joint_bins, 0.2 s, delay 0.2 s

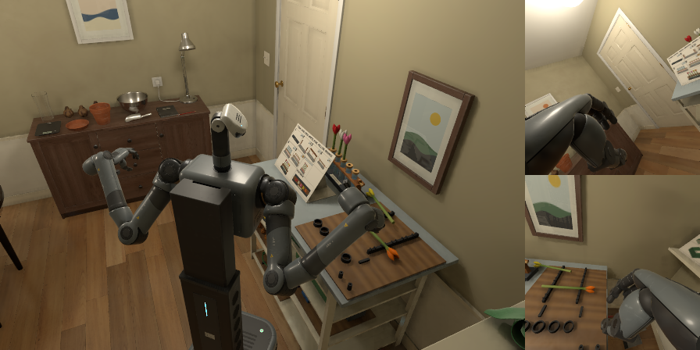R joints -53 19 106 127 -90 100 -153, 92 -522 364, 35 22 -91, 38 -92 -8, 15, tips 17 25 123, 25 68 125, 6 44 75, -13 40 67. L joints -40 19 82 129 108 -74 -39, 217 580 292, 58 -1 -82, -82 1 -58, 45, tips 17 -16 123, 26 -77 124, 6 -77 124, -13 -41 67. Torso joints 731. Base. Camera -882 -511 1186, 77 30 -56, 36 -93 0

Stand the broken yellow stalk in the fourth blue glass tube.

128 128 128 128 128 128 127 38 128 128 128 128 128 128 128 128 128 128 128 128 128 128 128 129 128 128 128 120 128 128 128 128 128 128 128 128 128 128 128 128 128 133 128 104
